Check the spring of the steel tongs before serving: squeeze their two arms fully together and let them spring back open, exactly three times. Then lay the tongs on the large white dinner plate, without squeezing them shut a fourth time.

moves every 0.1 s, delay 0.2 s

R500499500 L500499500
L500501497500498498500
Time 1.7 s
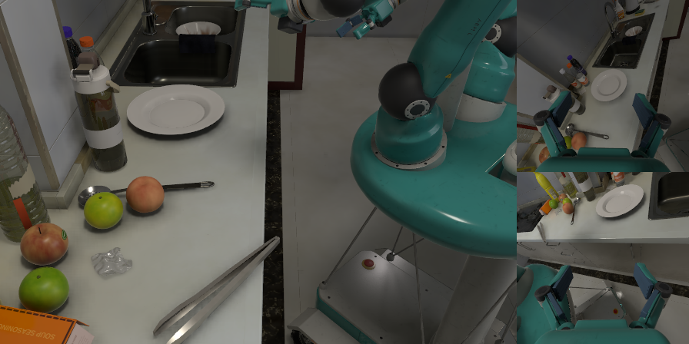C539 R560630557424551460474532591096e644543561 L502586475447540575583543536096e599535436

L498505491499495495500
L497510486499493493500
L497513483499491491500
L496516480499489488500
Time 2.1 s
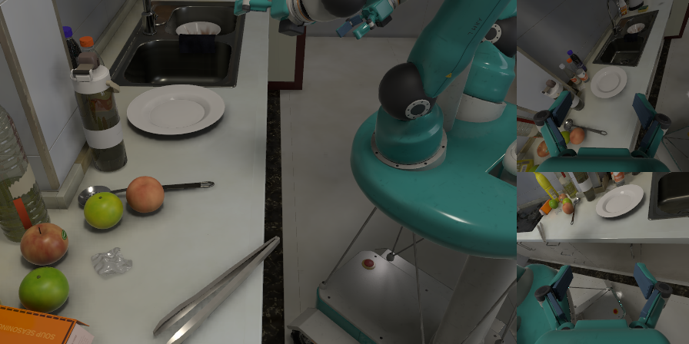C539 R560630557424551460474532591096e643543561 L501587473445543572583540539096e599535437

L496517477499487487500
L495518476499486487500
L495519476498486488500
L495519475498485488500
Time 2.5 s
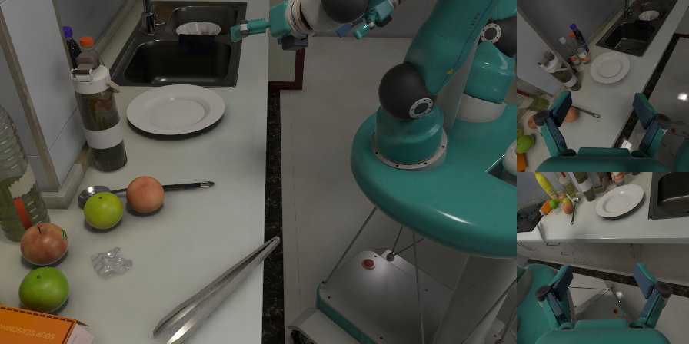C539 R560630557424551460474532591096e643543561 L499595464442554562580525554096e597534442

L496518475499485488494
L496518475500485489500
L496519475500484490485
L496520475499484490500
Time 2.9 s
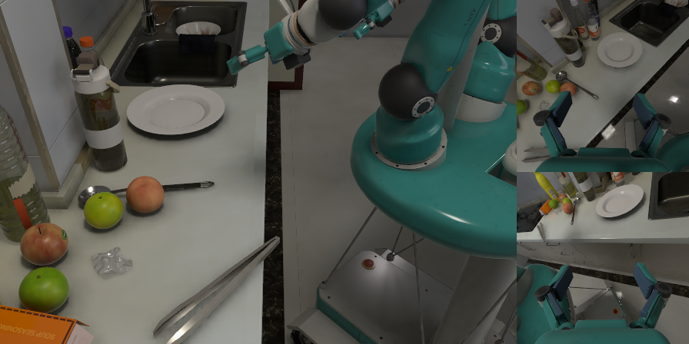C539 R560630557424551460474532591096e643543561 L497603453441565548570512570096e593533445

L496519475499484490475
L496518474500484491500
L495518475500483492466
L495519475499483492500
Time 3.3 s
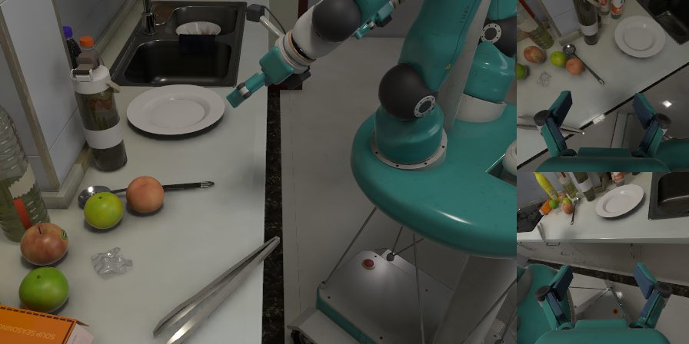C539 R560630557424551460474532591096e643543561 L495612442441574533553503585093e587531445

L496519475500483492481
L496519474500482493500
L496519474499482494500
L496519475499482495500
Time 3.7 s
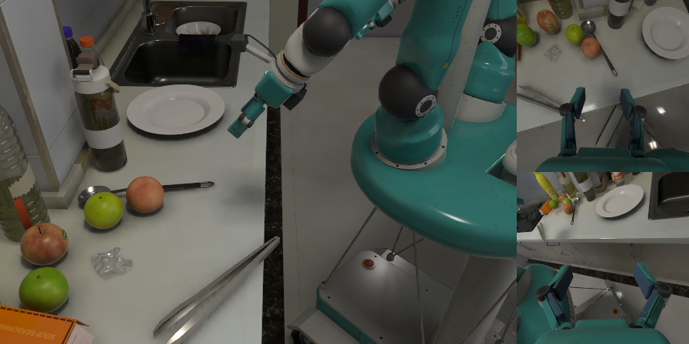C539 R560630557424551460474532591096e643543561 L493621431444581519529498596058e579530443

L496518475498482496500
L496518475498481497500
L496518475498481498500
L496519475498481499500
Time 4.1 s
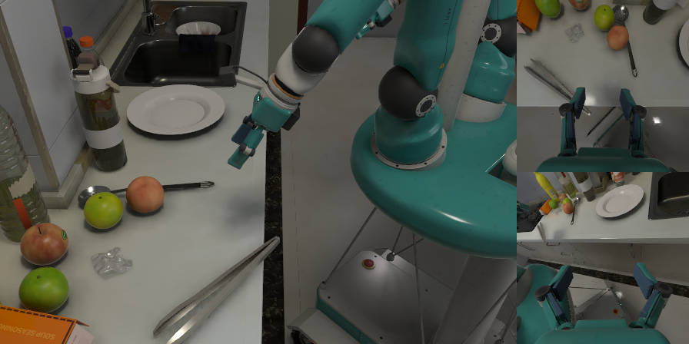C539 R560630557424551460474532591096e643543561 L491630420447585503502498600058e571530439

L496518475497482499500
L497517476496482500500
L497517477495482501500
L497517478495482502500
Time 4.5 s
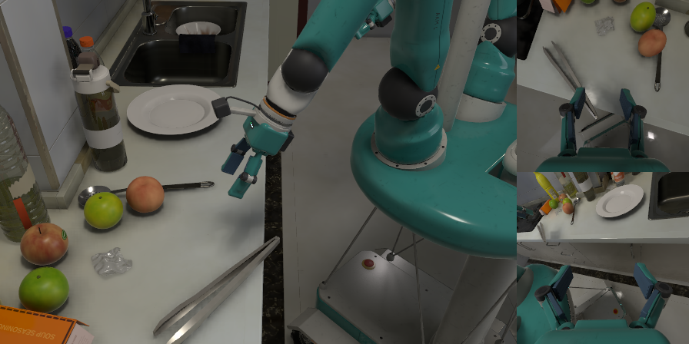C539 R560630557424551460474532591096e643543561 L489638409450585485474501597058e562532434

L496516478495482502500
L497515478494482503500
L498515479494482504500
L499513481494484504500
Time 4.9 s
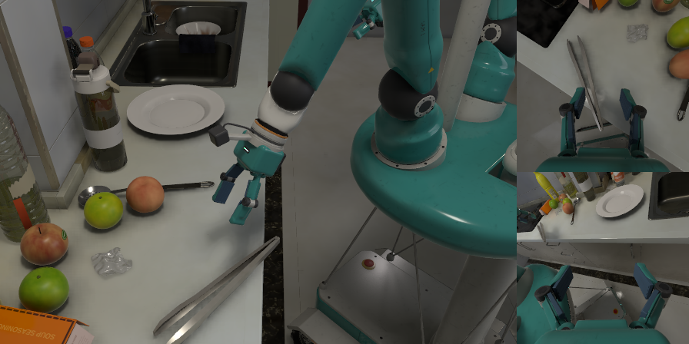C539 R560630557424551460474532591096e643543561 L487646399455582466448507585058e551535428

L498512483494486504500
L498510486495489503500
L499508488496491503500
L499504492498494502500
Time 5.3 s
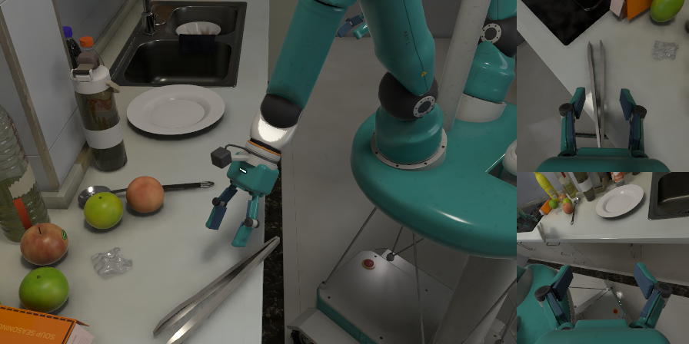C539 R560630557424551460474532591096e643543561 L487652391460576449430510571058e539540424

L500501497
hold
hold
hold
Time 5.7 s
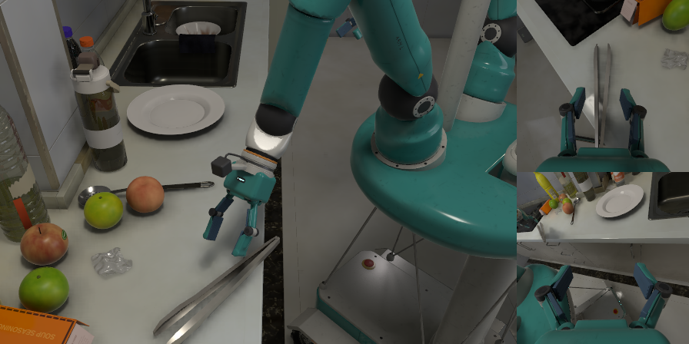C539 R560630557424551460474532591096e643543561 L486654389462574445425510565058e534543423

hold
hold
L500498500
hold
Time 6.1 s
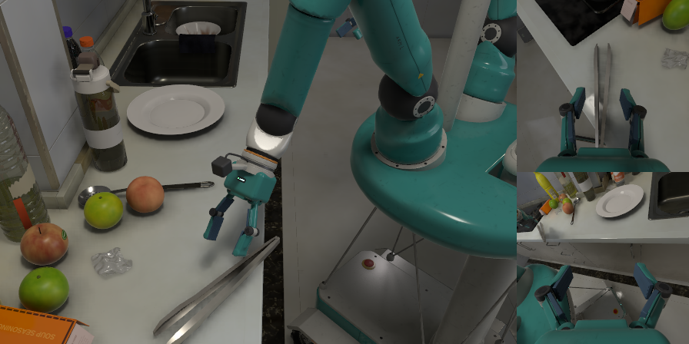C539 R560630557424551460474532591096e643543561 L486654389462574445425510565058e534543423

hold
L500500499
L502508499
L505517499
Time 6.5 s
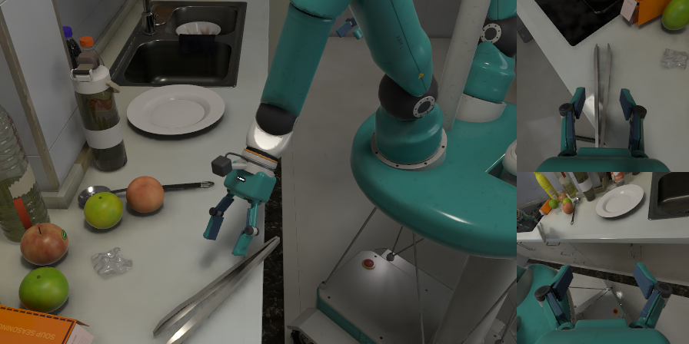C539 R560630557424551460474532591096e643543561 L486654389462574445425510565058e534543423

L507524500
L507527499
L506526499
L504523500
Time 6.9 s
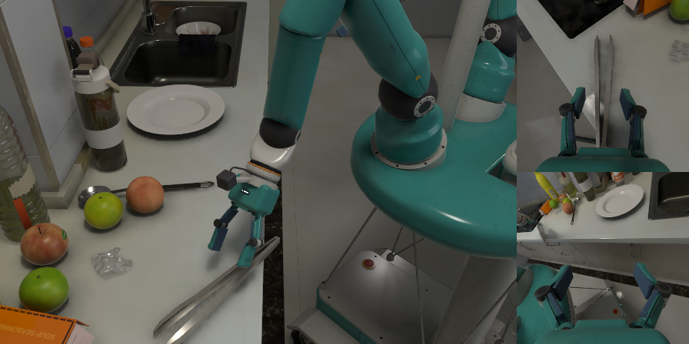C539 R560630557424551460474532591096e643543561 L488662388462574445425510565058e528548420

L502518500
L501513500
L500506500
hold
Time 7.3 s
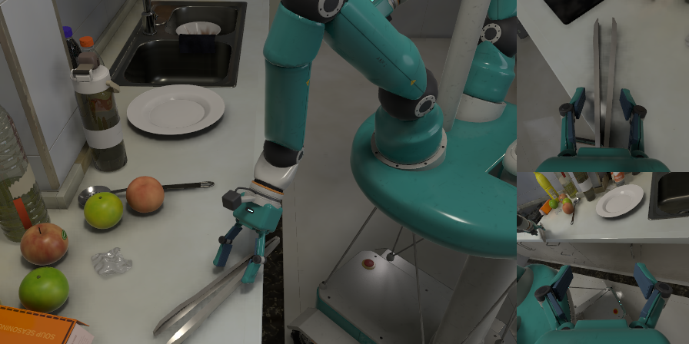C539 R560630557424551460474532591096e643543561 L490672388462574445425510565058e520556416

hold
L500499500500500500460
L500499500500500500460
L500499500500500500460
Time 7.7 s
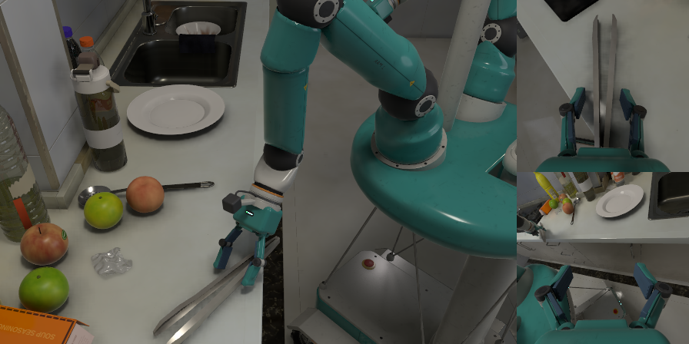C539 R560630557424551460474532591096e643543561 L490673388462574445425510565058e518558415

L501498500500500500462
hold
hold
hold
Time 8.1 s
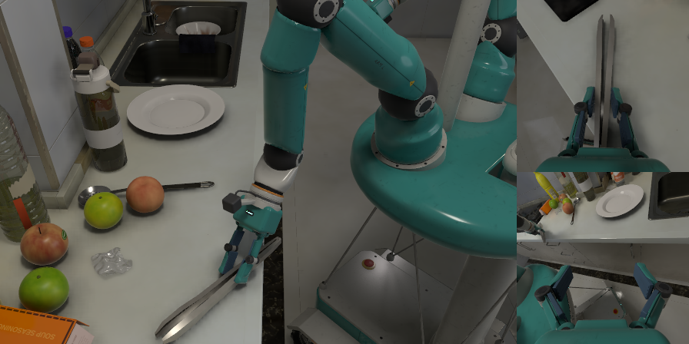C539 R560630557424551460474532591096e643543561 L490673388462574445425510565021e518558415

hold
hold
L500499500500500500504
hold
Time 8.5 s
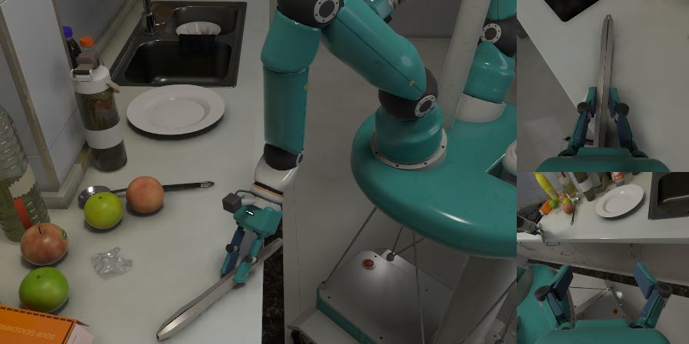C539 R560630557424551460474532591096e643543561 L490673388462574445425510565019e518558415

hold
hold
hold
L500499500500500500524
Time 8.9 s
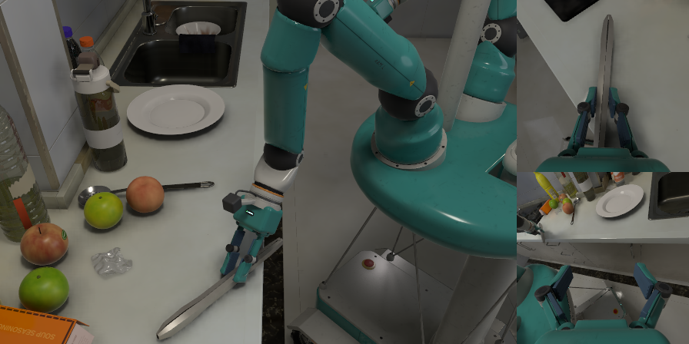C539 R560630557424551460474532591096e643543561 L490673388462574444425510565019e518558415

hold
hold
hold
hold
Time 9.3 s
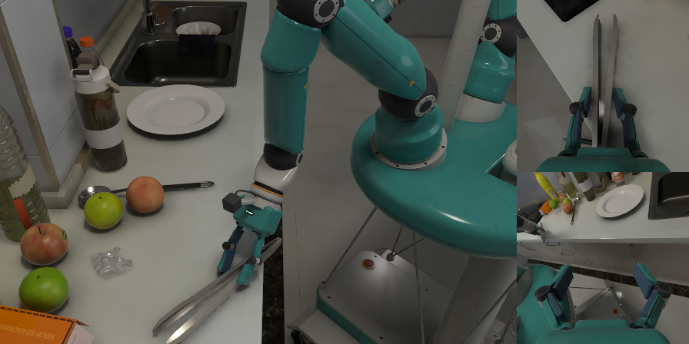C539 R560630557424551460474532591096e643543561 L490673389462574444425510565043e518558415

hold
L500499499500500500469
hold
hold
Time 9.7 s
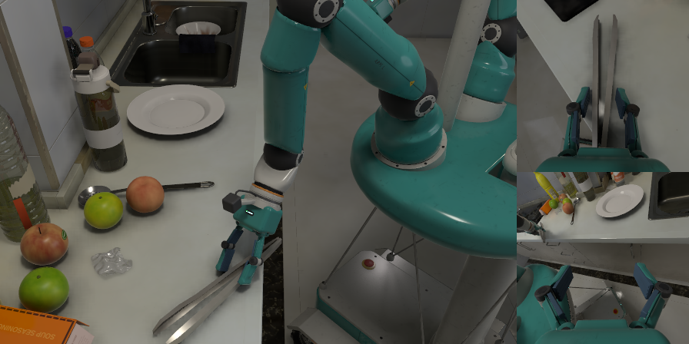C539 R560630557424551460474532591096e643543561 L490673388462574444425510565044e518558415

hold
hold
hold
hold
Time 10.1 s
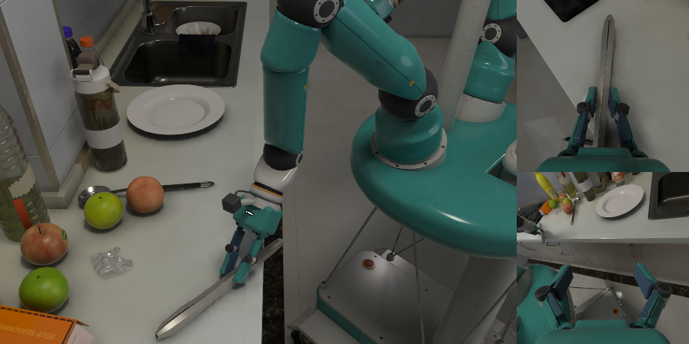C539 R560630557424551460474532591096e643543561 L490673388462574445425510565020e518558415

hold
L501499500500500500524
hold
L500499500
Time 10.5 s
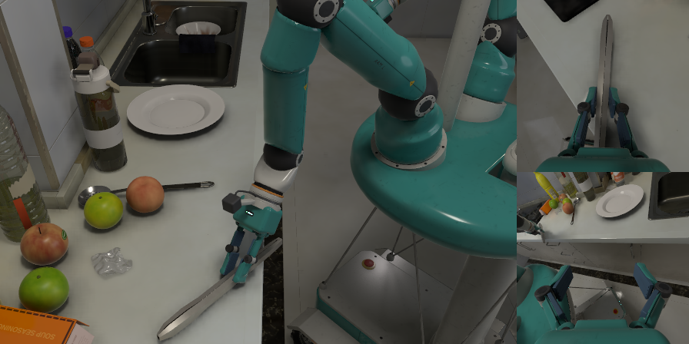C539 R560630557424551460474532591096e643543561 L490673388462574444425510565019e518558415

hold
hold
hold
L500499500500500500469
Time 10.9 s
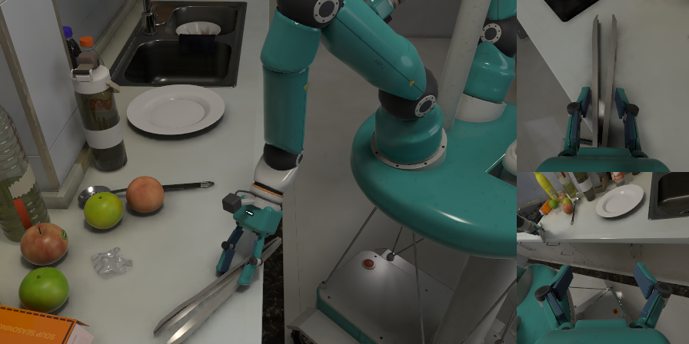C539 R560630557424551460474532591096e643543561 L490673388462574444425511565044e518558415

hold
hold
hold
hold
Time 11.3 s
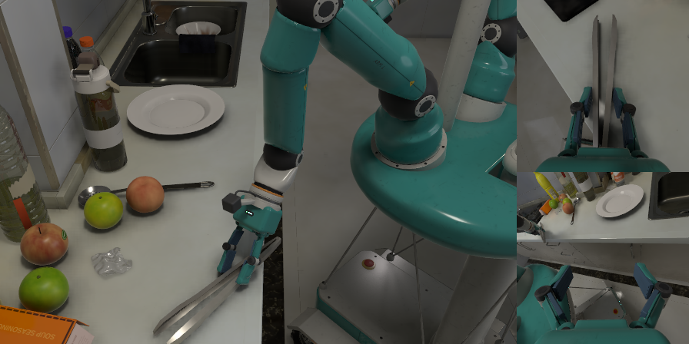C539 R560630557424551460474532591096e643543561 L490673388462574444425511565035e518558415

hold
hold
hold
L501499500500500500524
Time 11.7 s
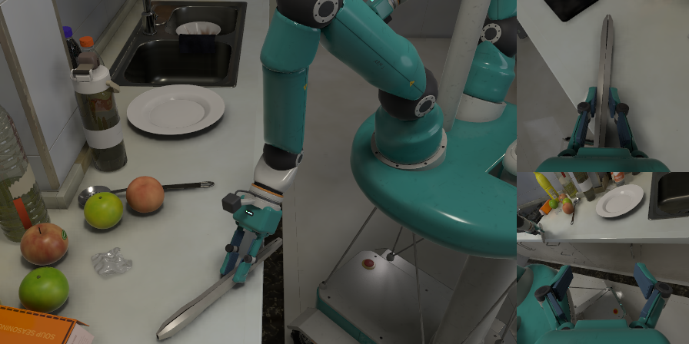C539 R560630557424551460474532591096e643543561 L490673388462574444425511565019e518558415

hold
hold
hold
hold
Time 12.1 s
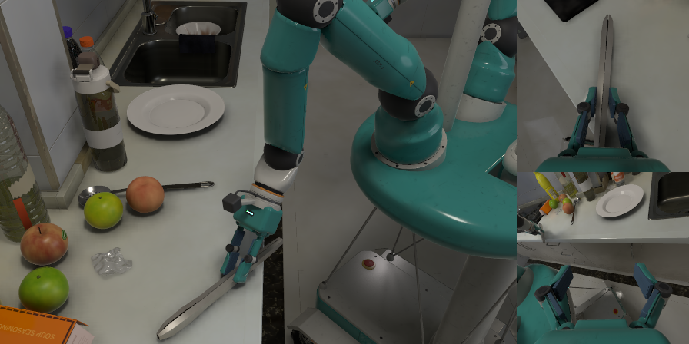C539 R560630557424551460474532591096e643543561 L490673388462574444425511565023e518558415

hold
hold
hold
L500499499
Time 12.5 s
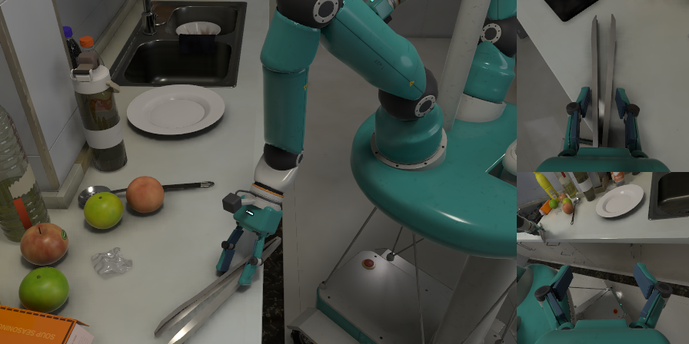C539 R560630557424551460474532591096e643543561 L490673389462574444425511565043e518558415

hold
hold
hold
L500499500500500500484
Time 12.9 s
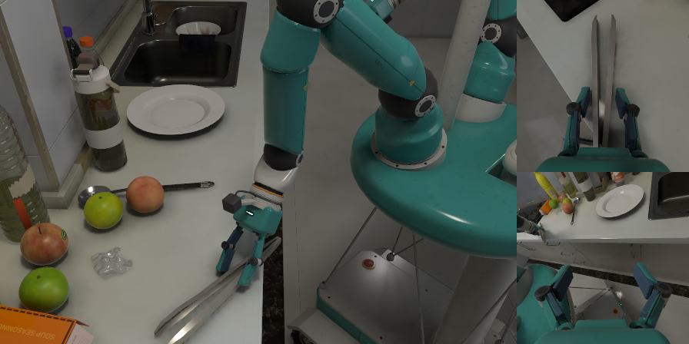C539 R560630557424551460474532591096e643543561 L490673388462574444425511565043e518558415

hold
hold
hold
hold
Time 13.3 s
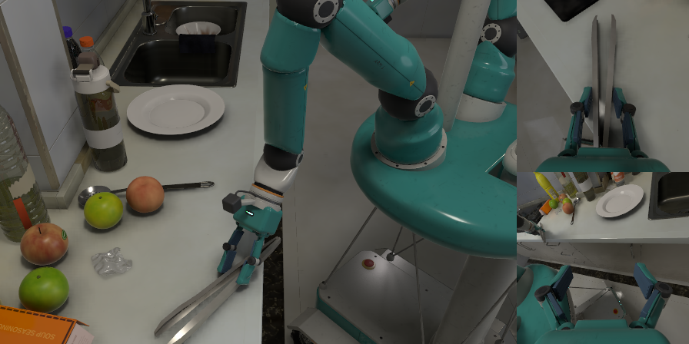C539 R560630557424551460474532591096e643543561 L490673388462574444425511565030e518558415

hold
L500494500
L499486499
L498477498
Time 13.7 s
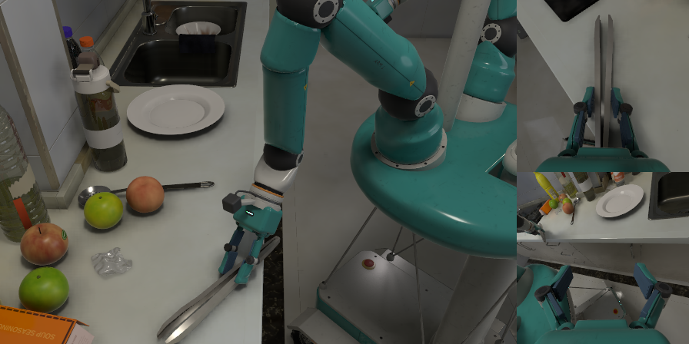C539 R560630557424551460474532591096e643543561 L490673388462574444425511565028e518558415

L498469497
L497464497
L495462496
L495465496
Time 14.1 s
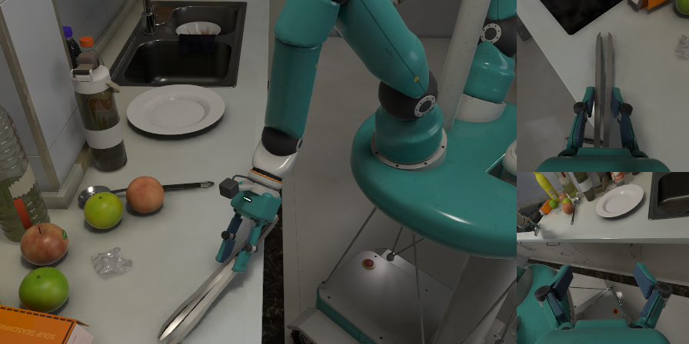C539 R560630557424551460474532591096e643543561 L489662387462574444425511565028e526550418

L496470496
L497480498
L498491499
hold
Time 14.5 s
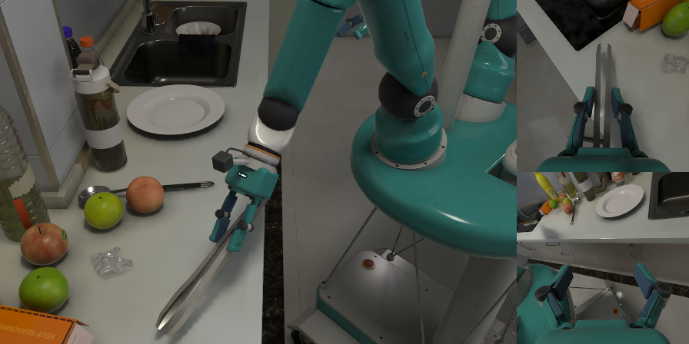C539 R560630557424551460474532591096e643543561 L487649386462574445425510565028e538541424

hold
hold
hold
hold
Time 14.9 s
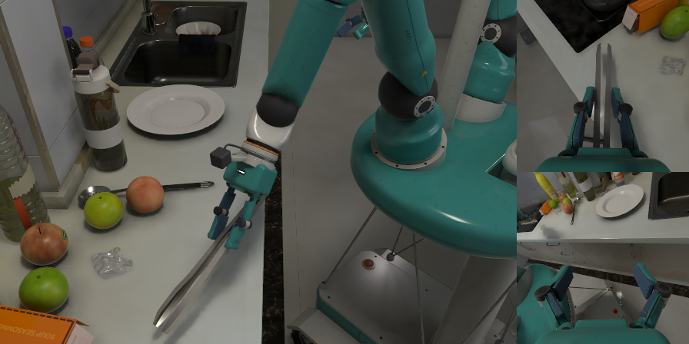C539 R560630557424551460474532591096e643543561 L487648386462574445425511565028e540540424

L501499499
hold
hold
hold
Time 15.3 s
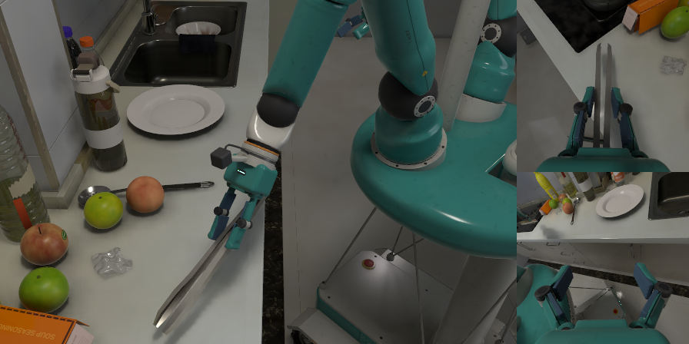C539 R560630557424551460474532591096e643543561 L487648386462574444425511565028e540540424

L501493508
L502486517
L503481524
L503480529
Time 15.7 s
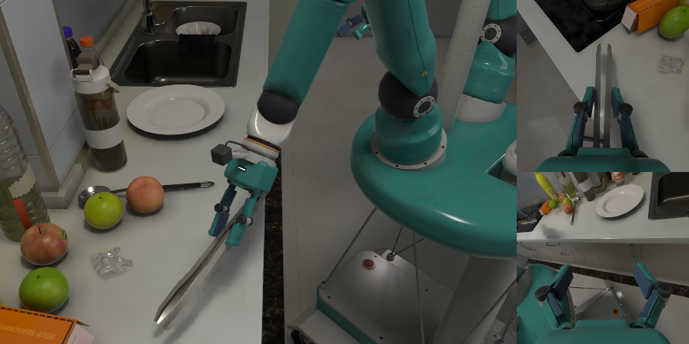C539 R560630557424551460474532591096e643543561 L487646388462574445425511565028e541539425

L502478534500500501500
L501476539
L500474545500501501500
L500475548500502501500
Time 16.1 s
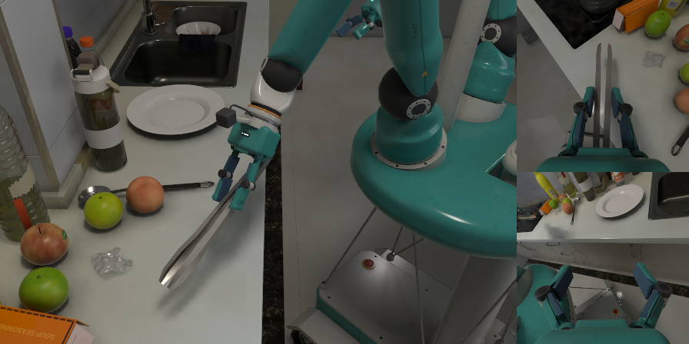C539 R560630557424551460474532591096e643543561 L488637402462574444425510565028e550535428

L499477550501507501500
L497479552501512501500
L496481553501516501500
L494483554501518501500
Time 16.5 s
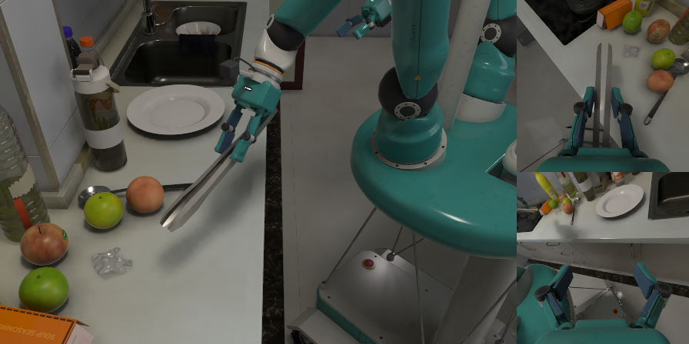C539 R560630557424551460474532591096e643543561 L488627423457573448430509571028e557534427

L493486555501519502500
L491490556501519502500
L490493556501519502500
L489496556501519501500
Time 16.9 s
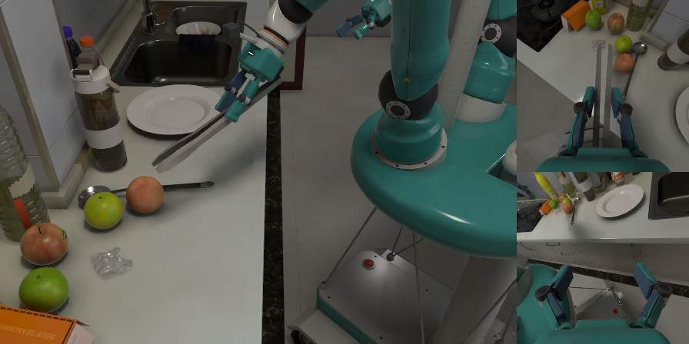C539 R560630557424551460474532591096e643543561 L486621447443573462451507587028e556535425

L488498557502520501500
L486501557502520501500
L485505556502519502500
L484508555502519502500
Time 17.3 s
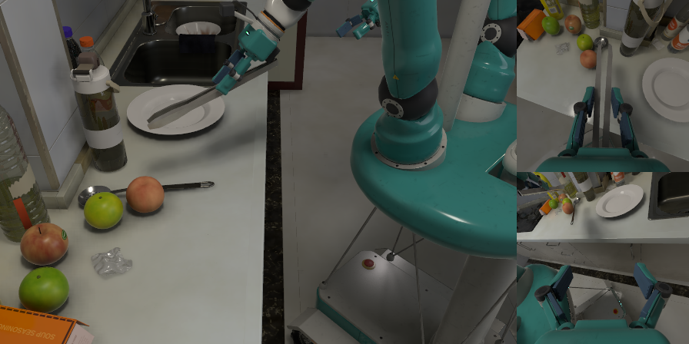C539 R560630557424551460474532591096e644543561 L481620471434572480477505597028e549535431

L483512554502520501500
L481515552502520501500
L480518550502519501500
L479521549502519500500
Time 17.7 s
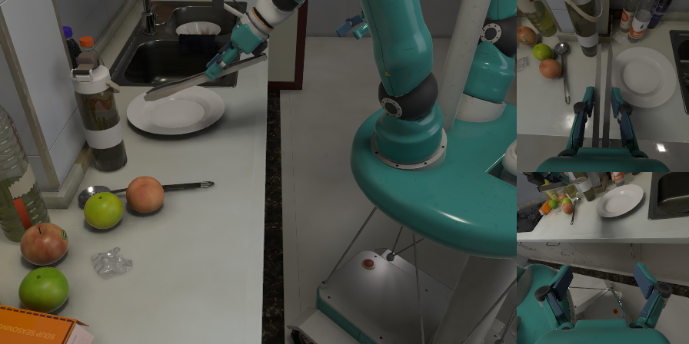C539 R560630557424551460474532591096e644543561 L474624495430572501505503600028e540536442

L477525546502517500500
L476528542502513501500
L474531537501507501500
L472534533
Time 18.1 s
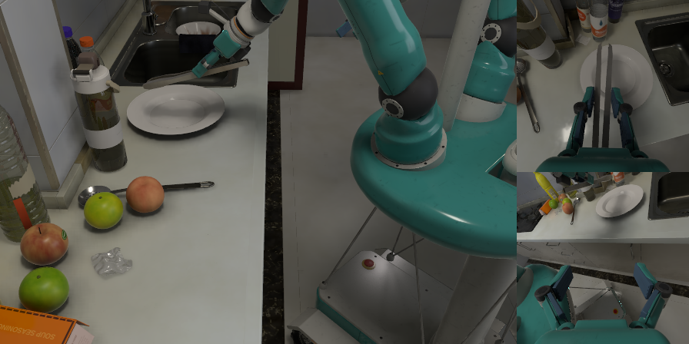C539 R560630557424551460474532591096e644543561 L465635515433571520530501595028e528542455

L472535525501501500500
L474535517
L482534508
L492533502
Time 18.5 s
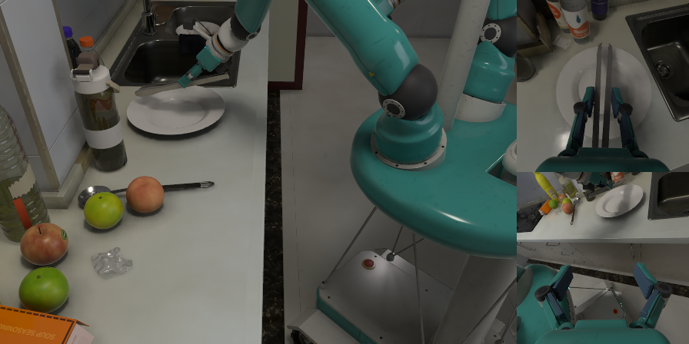C539 R560630557424551460474532591096e644543561 L453649528434571523534501594028e516554469

L498529499
L502524499
L502517499
L502511498
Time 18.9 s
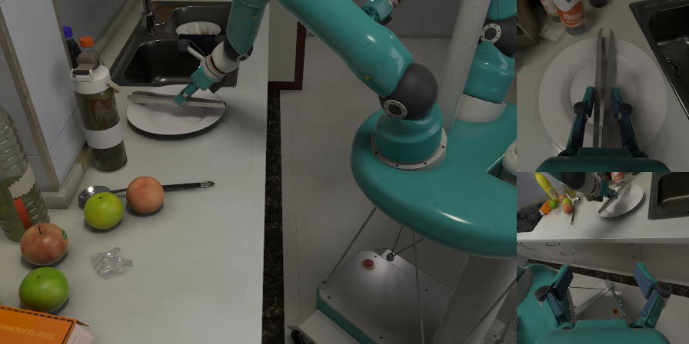C539 R560630557424551460474532591096e644543561 L450663530434571524534500594028e509565475

L501505499
hold
hold
L500500500500500500520
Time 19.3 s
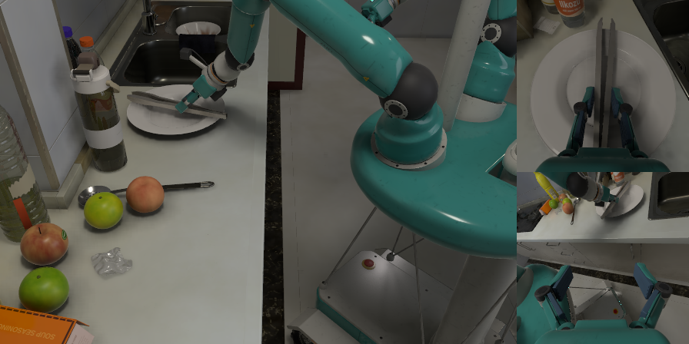C539 R560630557424551460474532591096e643543561 L451668530433571524534500594028e507568477

hold
hold
hold
L501496499500500500512
L503486499
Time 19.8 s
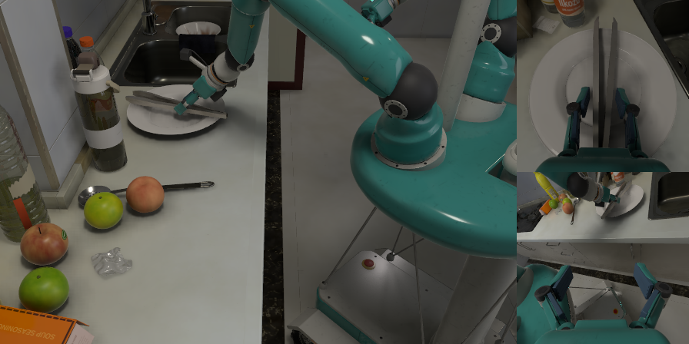C539 R560630557424551460474533591096e643543561 L451668530433571524534500594048e507569477

L506474498500500500540
L511464496500500500535
L516459494
L519459493
